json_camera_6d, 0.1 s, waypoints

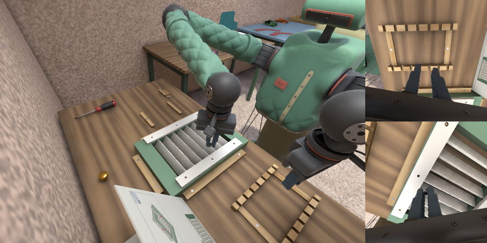R 96 72 562, -3 74 67, -98 -14 11, 8. L 271 148 407, -3 74 67, -92 24 -31, 22. Camera 532, 3 -75 -67
{"right": {"position": [0.096, 0.072, 0.562], "rotation": [-0.175, 0.659, -0.731, -0.984, -0.141, 0.109], "gripper": 0.008}, "left": {"position": [0.271, 0.148, 0.407], "rotation": [0.395, 0.624, -0.675, -0.918, 0.244, -0.312], "gripper": 0.022}}

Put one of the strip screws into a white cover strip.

{"right": {"position": [0.106, 0.097, 0.557], "rotation": [-0.151, 0.655, -0.740, -0.988, -0.122, 0.093], "gripper": 0.000}, "left": {"position": [0.271, 0.148, 0.407], "rotation": [0.390, 0.624, -0.677, -0.921, 0.241, -0.307], "gripper": 0.022}}
